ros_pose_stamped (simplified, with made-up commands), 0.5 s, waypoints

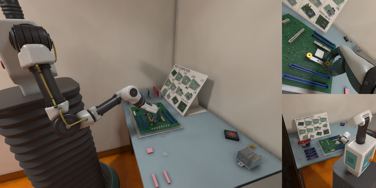R 420 -370 57, 3 -2 -100, 84 -55 3, 20, tips 15 29 125, 24 64 125, 6 65 126, -10 41 61, -22 40 55. Base. Camera -21 -825 510, 58 71 -41, 76 -65 -6
pose: {position: {x: 0.4201, y: -0.3704, z: 0.0574}, orientation: {x: 0.879, y: 0.476, z: 0.006, w: 0.015}}
gripper: {position: 0.0202}
thumb: {thumb_x: 0.0146, thumb_y: 0.0294, thumb_z: 0.1247}
index: {index_x: 0.0242, index_y: 0.0642, index_z: 0.1251}
middle: {middle_x: 0.0064, middle_y: 0.0650, middle_z: 0.1257}
ring: {ring_x: -0.0099, ring_y: 0.0409, ring_z: 0.0609}
little: {little_x: -0.0221, little_y: 0.0401, little_z: 0.0550}
base: {forward: 0.0000, left: 0.0000, turn_left: 0.000}

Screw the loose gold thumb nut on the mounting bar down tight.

pose: {position: {x: 0.4189, y: -0.3708, z: 0.0580}, orientation: {x: 0.560, y: 0.828, z: 0.016, w: 0.011}}
gripper: {position: 0.0204}
thumb: {thumb_x: 0.0146, thumb_y: 0.0293, thumb_z: 0.1248}
index: {index_x: 0.0242, index_y: 0.0645, index_z: 0.1251}
middle: {middle_x: 0.0064, middle_y: 0.0651, middle_z: 0.1256}
ring: {ring_x: -0.0098, ring_y: 0.0408, ring_z: 0.0651}
little: {little_x: -0.0220, little_y: 0.0402, little_z: 0.0583}
base: {forward: 0.0000, left: 0.0001, turn_left: 0.000}
